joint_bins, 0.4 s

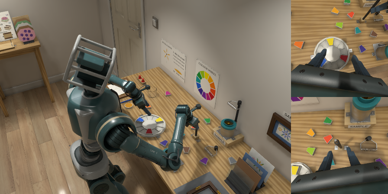R joints 43 21 -43 95 -151 86 31, 572 -115 127, 50 10 -86, 21 -98 0, 44. L joints 54 47 -67 137 -136 88 57, 389 116 169, 46 -19 -87, -38 -92 0, 80. Torso joints 435. Base. Camera -235 -1057 1265, 37 71 -60, 87 -48 -4

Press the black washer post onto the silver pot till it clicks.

129 126 128 122 128 125 126 103 128 128 128 128 128 128 128 185 128 128 128 128
